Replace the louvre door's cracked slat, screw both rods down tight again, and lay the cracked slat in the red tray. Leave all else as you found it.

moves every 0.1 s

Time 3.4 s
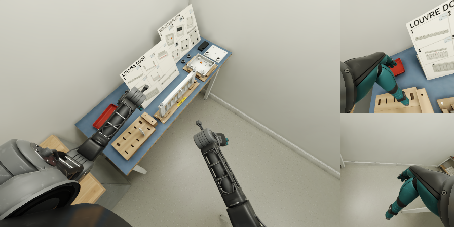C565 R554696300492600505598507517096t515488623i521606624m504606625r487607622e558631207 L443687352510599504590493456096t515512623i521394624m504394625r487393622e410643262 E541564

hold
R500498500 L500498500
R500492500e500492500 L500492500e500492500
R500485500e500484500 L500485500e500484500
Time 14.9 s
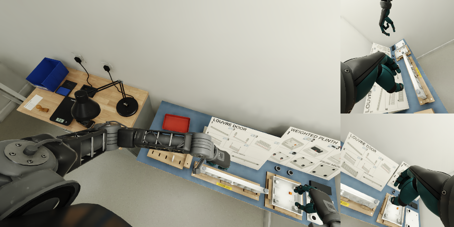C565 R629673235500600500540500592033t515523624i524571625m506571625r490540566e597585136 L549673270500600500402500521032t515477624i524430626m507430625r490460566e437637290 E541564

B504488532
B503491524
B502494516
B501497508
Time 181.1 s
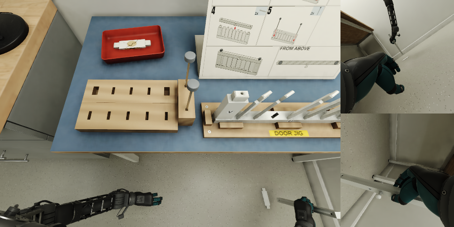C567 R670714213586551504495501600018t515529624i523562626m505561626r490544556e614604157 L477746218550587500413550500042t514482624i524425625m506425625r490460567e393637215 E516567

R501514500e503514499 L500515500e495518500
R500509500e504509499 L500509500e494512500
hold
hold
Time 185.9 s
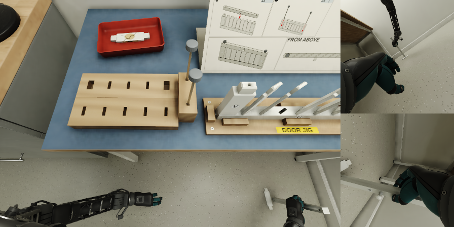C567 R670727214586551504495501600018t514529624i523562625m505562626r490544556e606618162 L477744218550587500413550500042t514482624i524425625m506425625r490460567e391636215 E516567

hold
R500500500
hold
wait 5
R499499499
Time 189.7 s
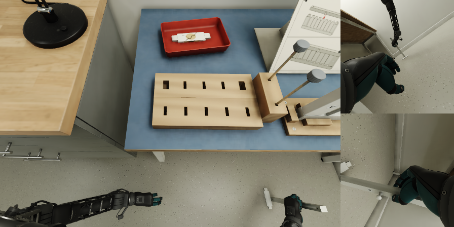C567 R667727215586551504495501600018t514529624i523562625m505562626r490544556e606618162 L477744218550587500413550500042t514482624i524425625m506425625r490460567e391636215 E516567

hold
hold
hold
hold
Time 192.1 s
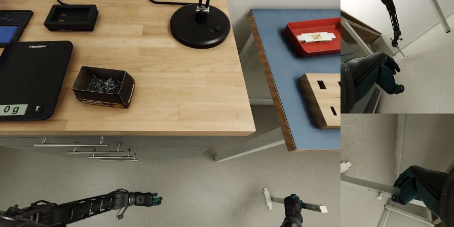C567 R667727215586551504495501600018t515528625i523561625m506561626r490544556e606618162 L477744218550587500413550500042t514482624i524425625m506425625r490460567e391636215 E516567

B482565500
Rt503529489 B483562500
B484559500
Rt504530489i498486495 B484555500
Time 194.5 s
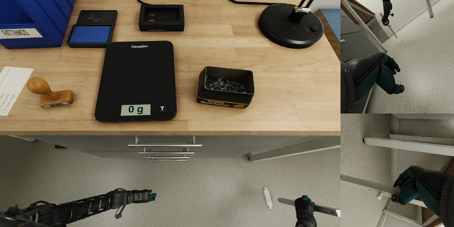C567 R668709215586551504495501600018t515528625i524561625m506561625r490544556e616599156 L465757221522598501403522491042t514482624i524425625m506425625r490460567e391636215 E516567

R497483501 L477526508498495518500
R499491500 L479525507499495518500
L480523505499496516500
L485518503499497512500
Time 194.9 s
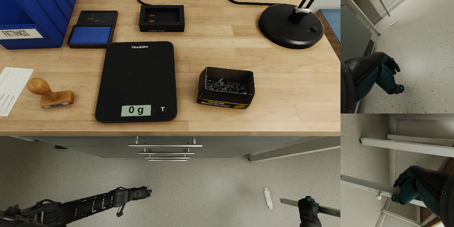C567 R667704215586551504495501600018t515528625i524561625m506561625r490544556e619594156 L454768224497600499401497483042t514482624i524425625m506425625r490460567e395638216 E516567

L489512503499498509500
L494506502
L498502501500499501500
hold
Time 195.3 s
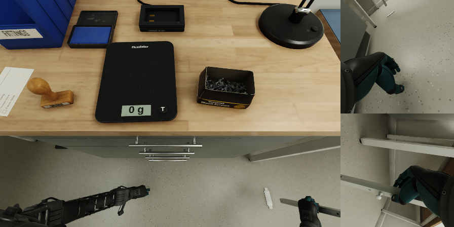C567 R667704215586551504495501600018t515528625i524561625m506561625r490544556e619594156 L451772225489599498402489481042t514482624i524425625m506425625r490460567e397639216 E516567

L501500499
hold
hold
R501499501
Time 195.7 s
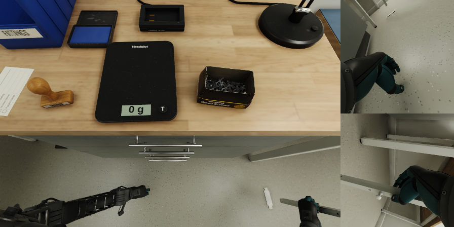C567 R667704215586551504495501600018t515528625i524561625m506561625r490544556e619594156 L451772224489599498403489481042t514482624i524425625m506425625r490460567e397639216 E516567

L501500501
hold
hold
hold
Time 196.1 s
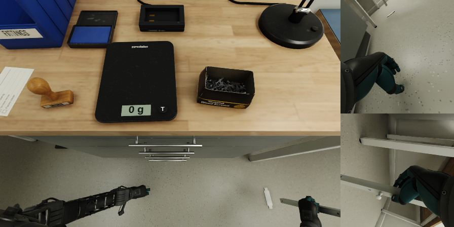C567 R668704215586551504495501600018t515528625i524561625m506561625r490544556e619594156 L451772225489599498402489481042t514482624i524425625m506425625r490460567e397639216 E516567

Lt501505500i497508500m498507500r500502492
Lt501515500i498509501m498511501
Li498514499m499518493r500502494
Li499515497m500518492r500501498
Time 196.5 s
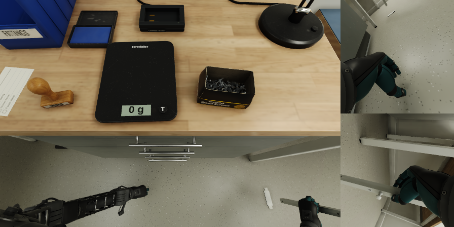C567 R668704215586551504495501600018t515528625i524561625m506561625r490544556e619594156 L451772225489599498403489481041t515495624i522437625m504440622r490462559e397639216 E516567

Lt500504500i499516495m501517491
Li499515495m501516489
Lm501515488
Lm500514487
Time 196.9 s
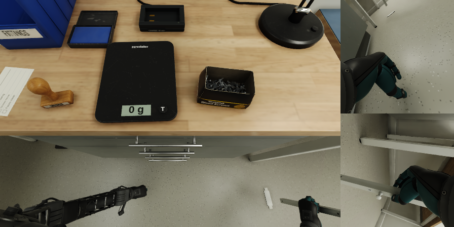C567 R668704215586551504495501600018t515528625i524561625m506561625r490544556e619594156 L451772225489599498403489481025t515497624i520454620m505460608r490462559e397639216 E516567

Lm500512487
Lm500511486
Lm500508487
Lm500504490
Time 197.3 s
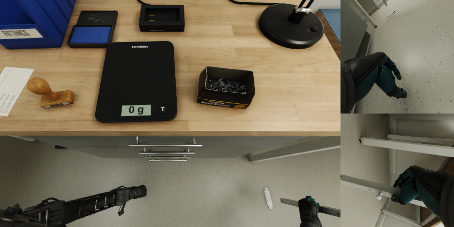C567 R668704215586551504495501600018t515528625i524561625m506561625r490544556e619594156 L451772225489599498403489481018t515497624i520455620m505473592r490462559e397639216 E516567

Lm500501492 B500499500
Lm500499494 B501497500
Lm500499494 B503493500
Lm500498494 B504487500
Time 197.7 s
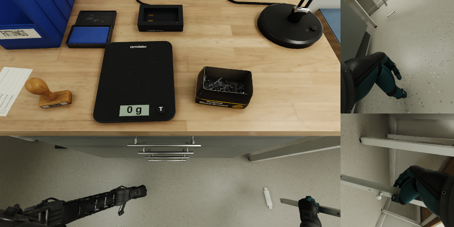C567 R667704215586551504495501600018t515528625i524561625m506561625r490544556e618594156 L451772225489599498403489481018t515497624i520455620m505473583r490462559e397639216 E516567

Lm500498495 B505481500
Lm500498495 B506476500
Lm500497495 B508471500
Lm500497495 B510467500
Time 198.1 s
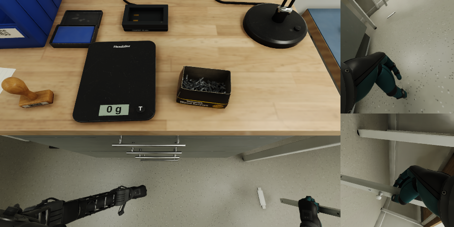C567 R667704215586551504495501600018t515528625i524561625m506561625r490544556e617594156 L451772224489599498402489481020t515497624i520455620m505469576r490462559e395639217 E516567

Lm500497495 B511462500
R502499502 Lm500497495 B511457500
Lm500497495 B513453500
Lm500496496 B514449500
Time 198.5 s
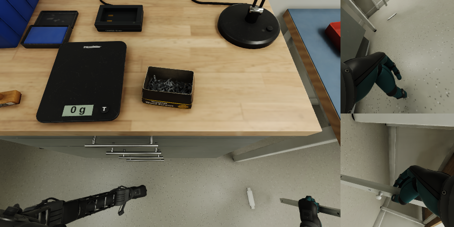C567 R668704215586551504495501600018t515528625i524561625m506561625r490544556e616594156 L451772224489599498402489481022t515497624i520455620m505465569r490462559e395639217 E516567

Lm500496496 B515445500
Lm500496496 B516442500
Lm500496497 B517439500
Lm500498498 B518437500
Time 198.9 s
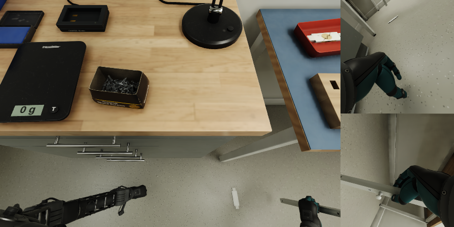C567 R668704215586551504495501600018t515528625i524561625m506561625r490544556e615594156 L451772225489599498403489481025t515497624i520455620m505460565r490462559e394639216 E516567

B518434500
B519432500
B520430500
B519429500
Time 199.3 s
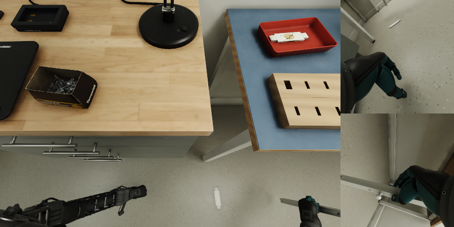C567 R668704215586551504495501600018t515528625i524561625m506561625r490544556e615594156 L451772225489599498402489481025t515497624i520455620m505460564r490462559e393639216 E516567

B519429500
B520429499
B520428499
B520428500
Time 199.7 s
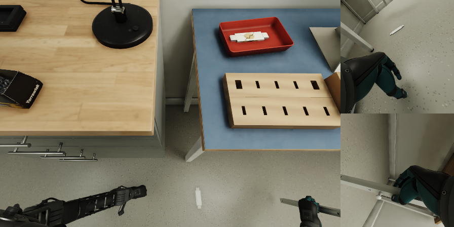C567 R668704215586551504495501600018t515528625i524561625m506561625r490544556e615594156 L451772225489599498403489481025t515497624i520455620m505460564r490462559e393639216 E516567

B520429500
B520431500
B519433500
B518434500
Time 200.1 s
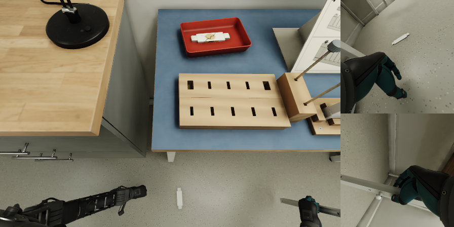C567 R668704215586551504495501600018t515528625i524561625m506561625r490544556e615594156 L452772225489599498402489481025t515497624i520455620m505460564r490462559e393639216 E516567

B517437500
B517440500
B516443500
B515446500
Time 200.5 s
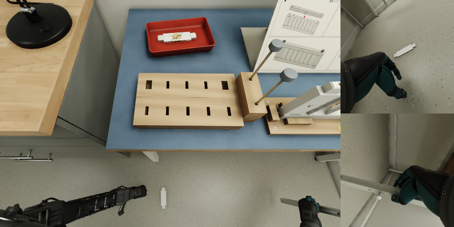C567 R668704215586551504495501600018t515528625i524561625m506561625r490544556e615594156 L452772225489599498402489481025t515497624i520455620m505460564r490462559e394639216 E516567

B514450500
B513454500
B512458500
B510462500
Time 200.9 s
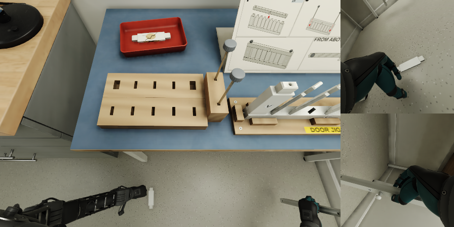C567 R668704215586551504495501600018t515528625i524561625m506561625r490544556e616594156 L452772225489599498402489481025t515497624i520455620m505460564r490462559e395639216 E516567

B509467500
B508473500
B506478500
B505483500
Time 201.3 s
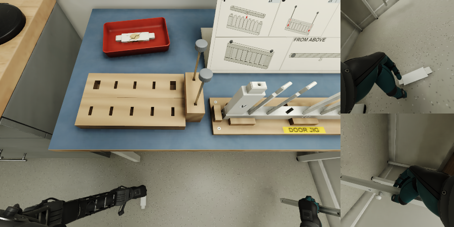C567 R668704215586551504495501600018t515528625i524561625m506561625r490544556e617594156 L452772225489599498402489481025t515497624i520455620m505460564r490462559e396639216 E516567

B504488500
B502493500
hold
hold
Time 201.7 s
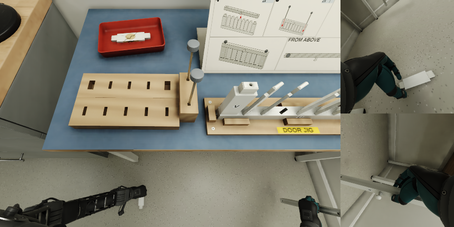C567 R668704215586551504495501600018t515528625i524561625m506561625r490544556e618594156 L452772225489599498402489481025t515497624i520455620m505460564r490462559e397639216 E516567

Rt502530488m500487494
hold
hold
hold
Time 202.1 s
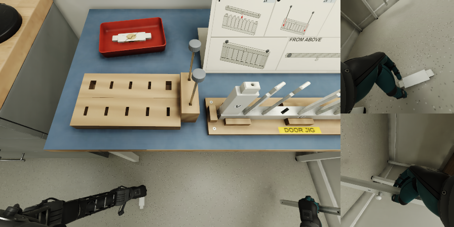C567 R668704215586551504495501600018t514529624i524561625m507562626r490544556e619594156 L451772225489599498403489481025t515497624i520455620m505460564r490462559e397639216 E516567

hold
hold
hold
hold
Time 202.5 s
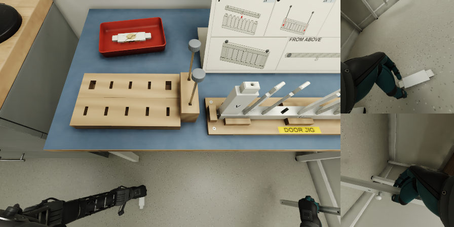C567 R668704215586551504495501600018t514529624i524561625m507562626r490544556e619594156 L451772225489599498403489481025t515497624i520455620m505460564r490462559e397639216 E516567

Rt503530488 L504508507503500501500
L508517512505500502500
L511520512506500502500
L509519512505500502500
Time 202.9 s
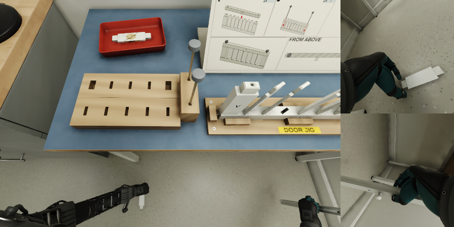C567 R668704215586551504495501600018t515529624i524561625m507562626r490544556e619594156 L454778229487599505403488480025t515497624i520455620m505460564r490462559e407642215 E516567

L505516507503499501500
L501512503
hold
hold
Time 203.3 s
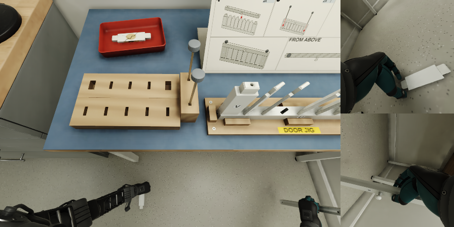C567 R668704215586551504495501600018t515529624i524561625m507562626r490544556e619594156 L455783231487599506403488479025t515497624i520455620m505460564r490462559e418645216 E516567

Rt504531488 L499500499
hold
hold
hold
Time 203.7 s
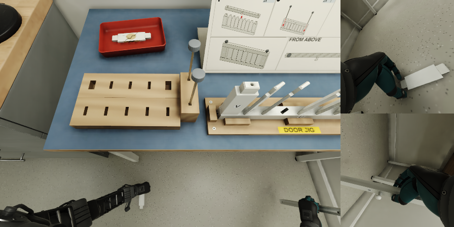C567 R668704215586551504495501600018t515529624i524561625m507562626r490544556e619594156 L455783231486599506403488479025t515497624i520455620m505460564r490462559e418645216 E516567

L501501500
Rt504530489 L500502500
L500502500
L500502500500501500500
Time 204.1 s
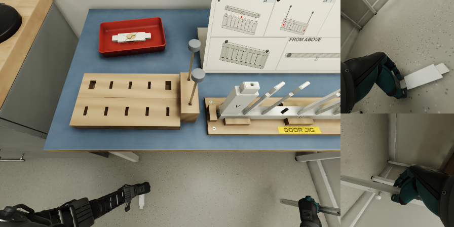C567 R668704215586551504495501600018t515529625i524561625m507562626r490544556e619594156 L455783230486599506403488479025t515497624i520455620m505460564r490462559e419645216 E516567

L501502500
L500502500
hold
L500501500
